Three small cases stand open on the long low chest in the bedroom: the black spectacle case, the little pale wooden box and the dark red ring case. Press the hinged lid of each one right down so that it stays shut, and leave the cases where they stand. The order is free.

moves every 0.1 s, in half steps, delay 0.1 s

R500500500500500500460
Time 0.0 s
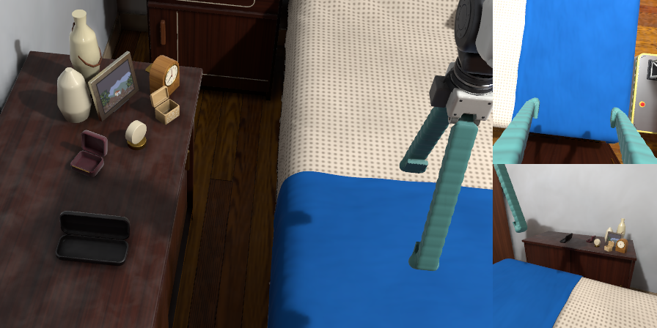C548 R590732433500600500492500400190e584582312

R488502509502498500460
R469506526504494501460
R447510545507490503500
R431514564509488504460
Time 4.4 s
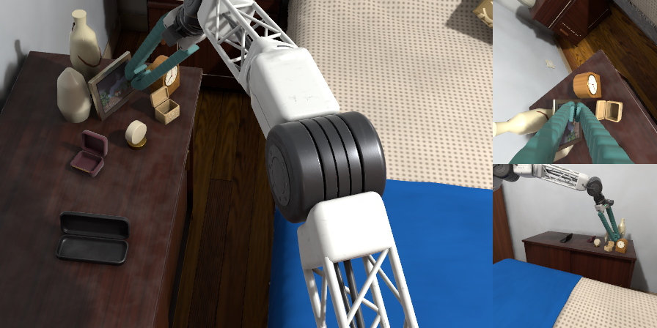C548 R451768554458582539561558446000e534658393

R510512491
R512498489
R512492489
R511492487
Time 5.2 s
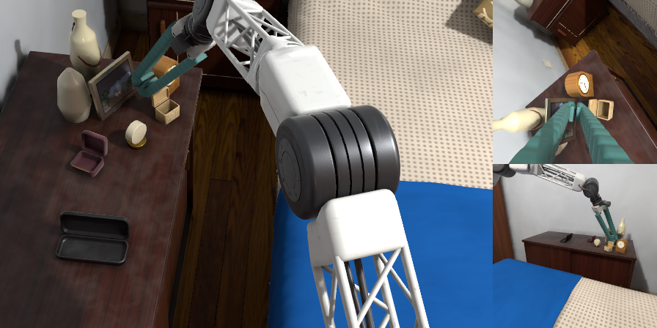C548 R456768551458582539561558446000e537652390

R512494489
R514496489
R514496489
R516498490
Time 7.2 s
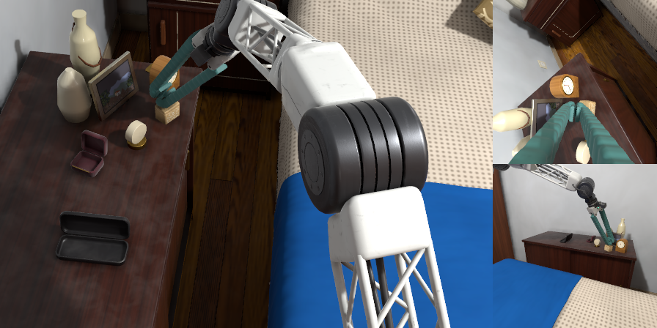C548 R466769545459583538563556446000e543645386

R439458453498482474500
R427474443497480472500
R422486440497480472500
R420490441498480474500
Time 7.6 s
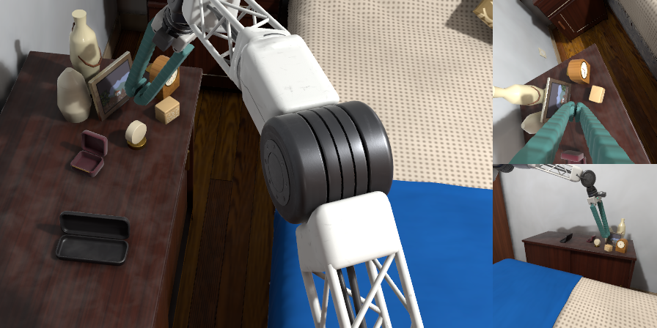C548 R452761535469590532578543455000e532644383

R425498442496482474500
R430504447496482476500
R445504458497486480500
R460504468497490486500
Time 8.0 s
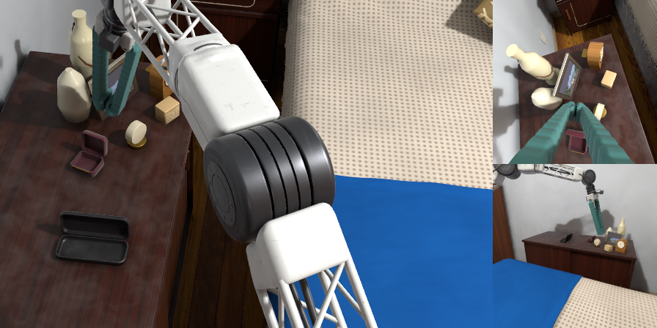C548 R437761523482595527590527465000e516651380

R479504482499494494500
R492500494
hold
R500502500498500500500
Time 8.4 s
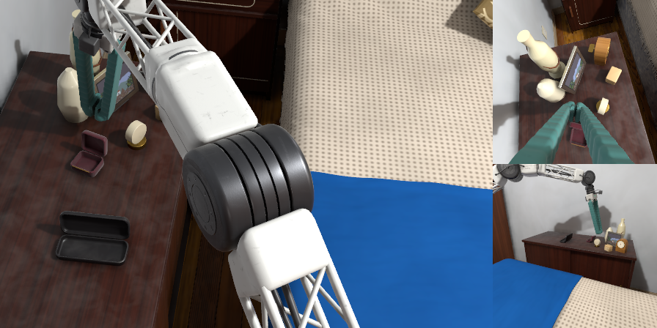C548 R434761520485595526592523468000e510654380

hold
hold
hold
R500516500
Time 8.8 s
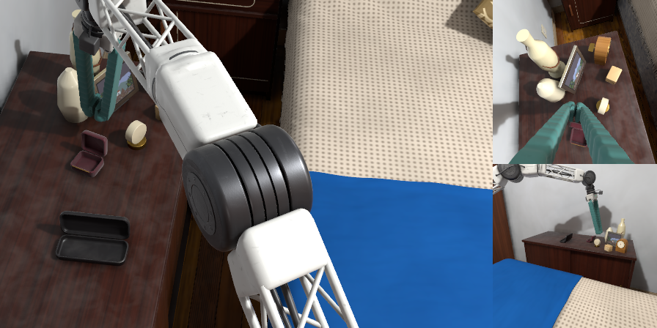C548 R434762520485596525592522468000e510655380

R500532502
R500538500
R499530494
R495518487
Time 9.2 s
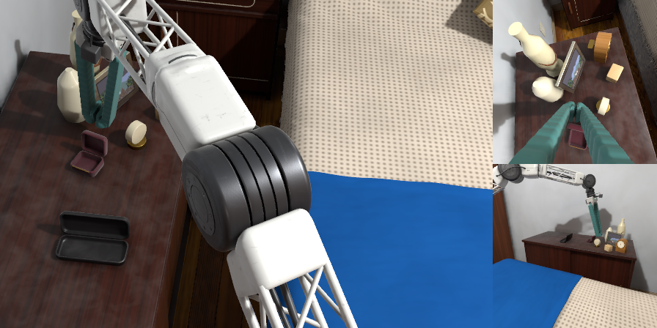C548 R433768520485596525592522468000e509656381

R493510479
R490500476
R489496472
R489496472
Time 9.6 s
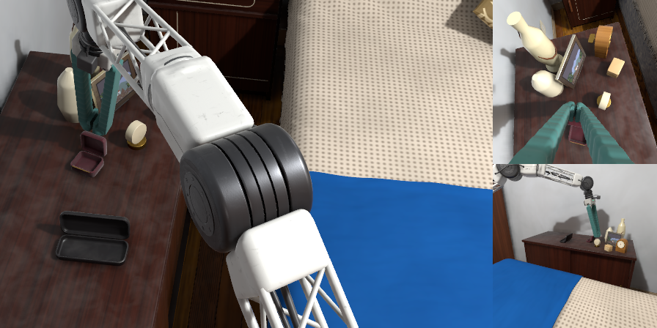C548 R432769516485596525592523468000e509652378

R490496474
R489496472
R489494470
R486498466
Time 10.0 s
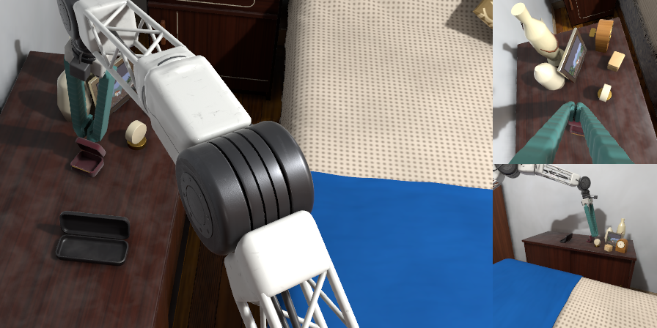C548 R430769510485596525592523468000e508647374

R485504462
R487516462
R488518468
R493520479
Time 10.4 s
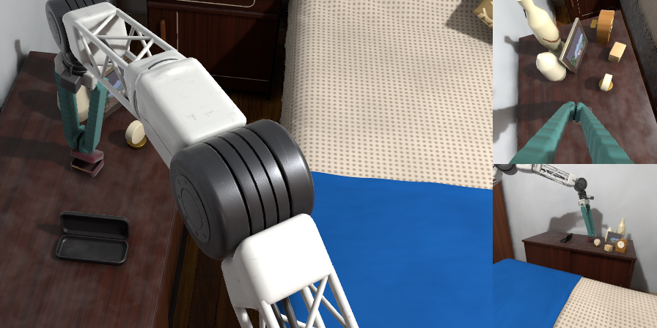C548 R427771503485596526592523468000e507642369

R496518493
R500516498
R500516500
R500508500
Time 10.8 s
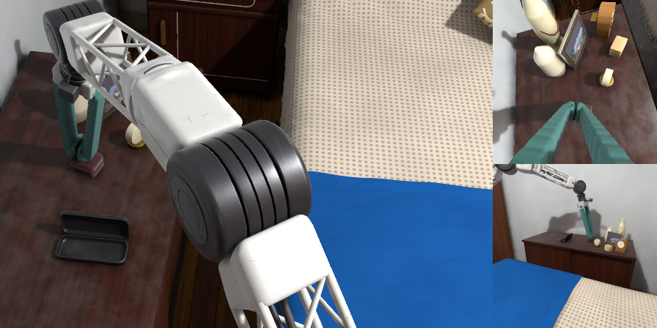C548 R426774501485596525592523468000e507642368

hold
hold
R500490500
R501472496500498500500
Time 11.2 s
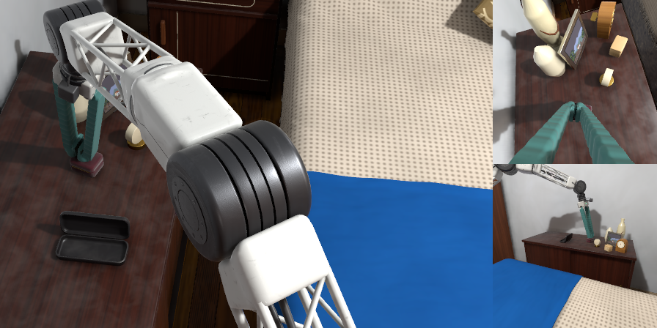C548 R426774501485596525592522468000e506642369

R509450477495492497500
R518444455490488492500
R527456432487484489500
R532470416485482487500
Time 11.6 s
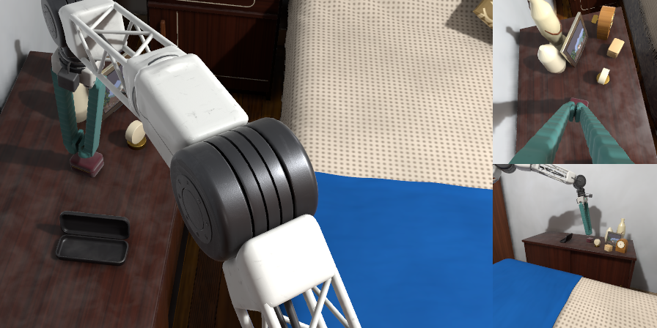C548 R428766495487597520595518473000e508639367

R536482409482480486500
R536492407482480486500
R535496412483482488500
R532498420483484488500
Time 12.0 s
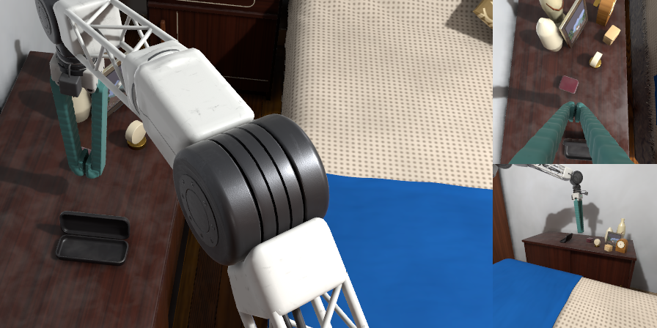C548 R435762477494599509599508485000e509632361

R526504436485488489500
R519504452490490492500
R512504472493494496500
hold
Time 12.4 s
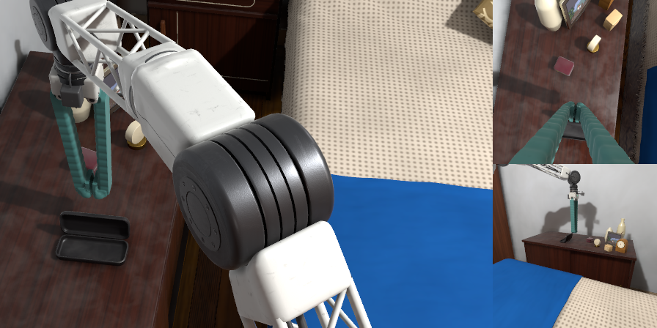C548 R440763464499600502600501494000e509629358

hold
hold
hold
R500516500
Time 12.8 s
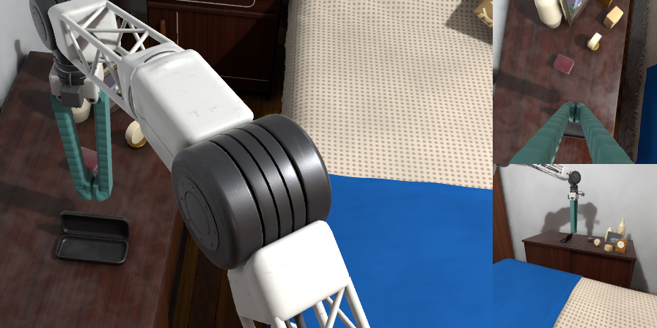C548 R440763464500600500600500494000e509630358

R500532500
R500538498
R501528494
R499518486
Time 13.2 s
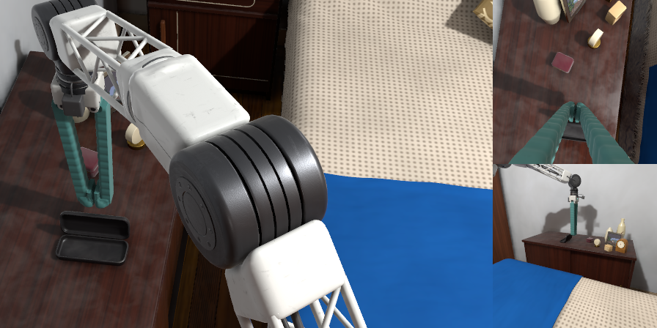C548 R440769464500600500600500494000e508631359

R498510476
R497500472
R499496469
R499498469
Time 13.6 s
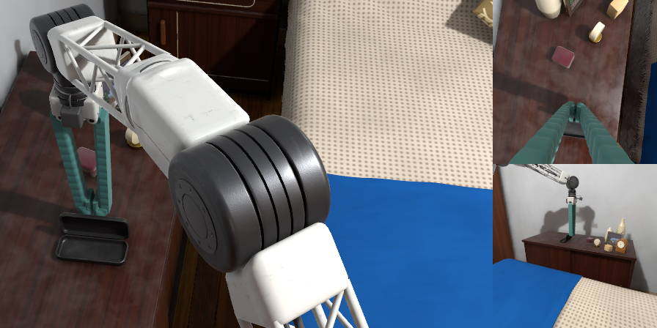C548 R440771459500600500600501494000e508629357

R499498469
R498498467
R498500464
R497508462
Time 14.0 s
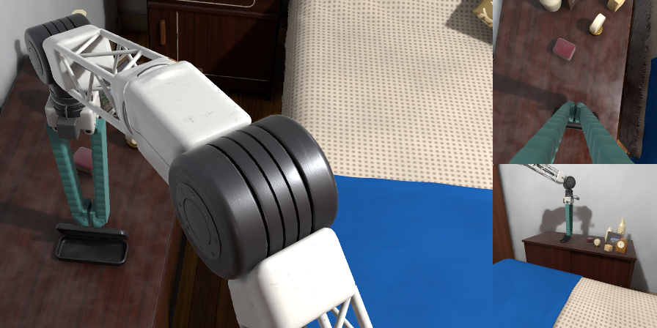C548 R440771452499600500600501494000e509624352

R497514462
R498522466
R497528472
R500532482
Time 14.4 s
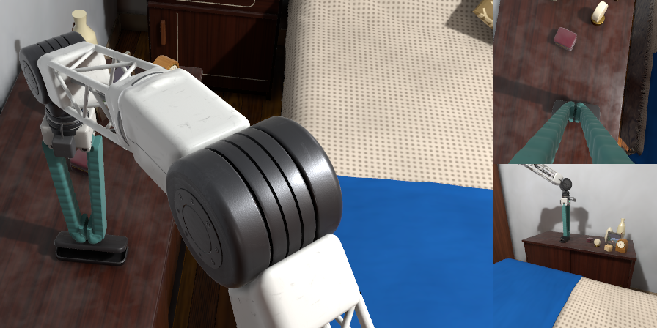C548 R439774445500600500600500494000e509620348

R501526494
R502516500
hold
hold
R500490500
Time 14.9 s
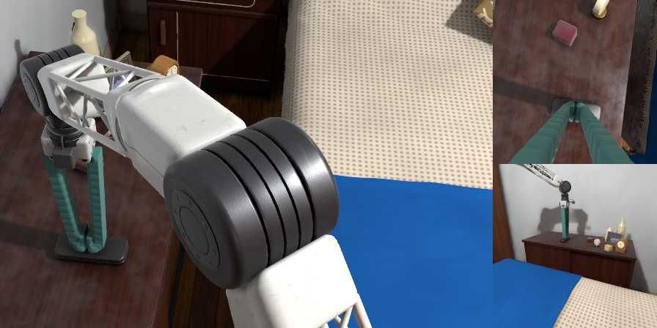C548 R439778443499600500600501494000e508621348

R502470500500500498540
R505438495500500500540
R507418488500500500540
R517406475500500500540
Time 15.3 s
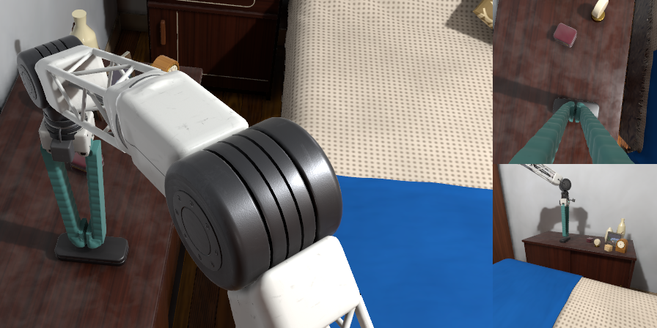C548 R439772443500600500600500494000e509619346

R525410465500500500540
R532418460500500500540
R532428460500500498540
R525442465498500499540
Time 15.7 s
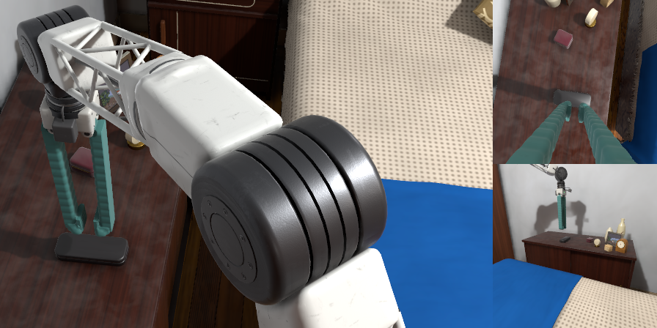C548 R444754437499600501600501494024e517608336

R517456475498500499537
R509478487
hold
hold
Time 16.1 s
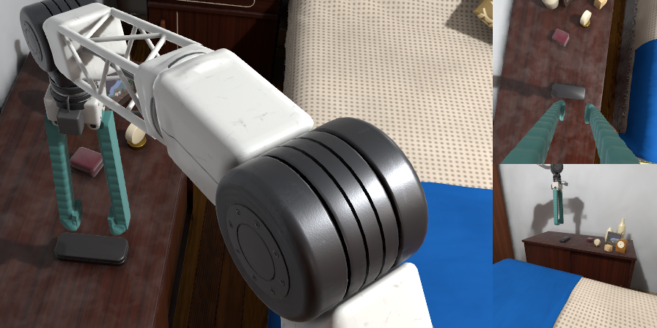C548 R448744431499600501600501494058e521603330

hold
hold
hold
hold
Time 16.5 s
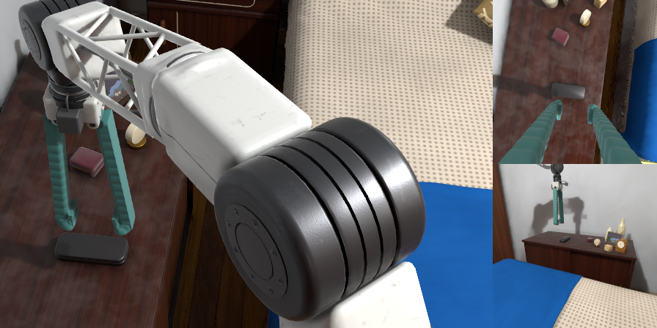C548 R448744431500600500600500494070e520603331

hold
hold
hold
hold
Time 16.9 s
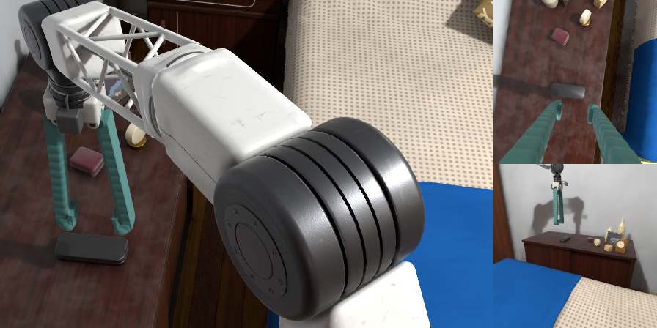C548 R448744431500600500600500494070e520603331

hold
hold
hold
hold
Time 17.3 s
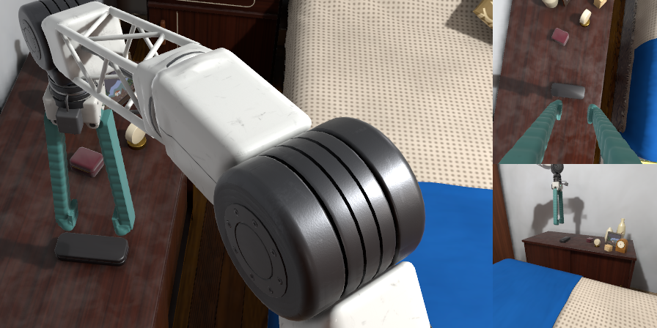C548 R448744431500600500600500494070e520603331

done
